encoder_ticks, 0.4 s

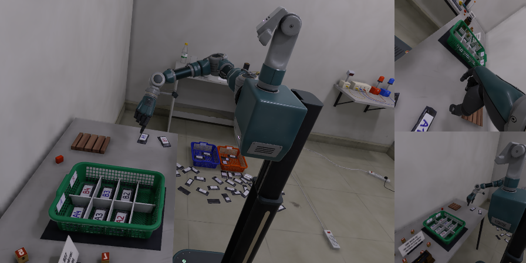R joints 80 80 -99 103 120 -51 -84, 449 -289 131, 17 -1 -98, 7 100 0, 45, tips 15 5 124, 15 88 125, 7 43 74, -10 41 66, -21 39 59. Torso joints 766. Base. Camera 371 823 784, -13 -86 -49, -98 4 21
2953,2958,925,3223,3418,1470,1098,45,15,5,124,15,88,125,7,43,74,-10,41,66,-21,39,59,766,0,0,2048

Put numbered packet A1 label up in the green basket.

2871,2955,935,3054,3523,1423,901,45,15,5,124,15,88,125,7,43,74,-10,41,65,-21,39,59,765,0,0,2048
